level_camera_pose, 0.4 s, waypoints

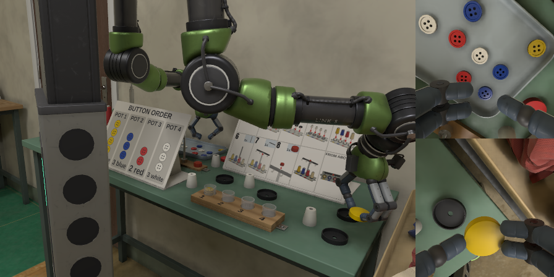R 331 336 638, 2 100 -4, 30 -4 -95, 33, tips 0 -27 129, 12 23 130, -12 23 130. L 0 363 1280, -4 100 -1, 100 4 -7, 24, tips 0 21 130, 12 -20 131, -12 -20 131. Base. Camera 429, 1 27 96, 100 -3 0
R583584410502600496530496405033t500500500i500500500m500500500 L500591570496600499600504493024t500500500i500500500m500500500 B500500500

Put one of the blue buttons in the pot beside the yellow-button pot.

R583584410502600496530496405018t500504498i500495498m500496499 L495598592496600499599504513024i500499500m500499500
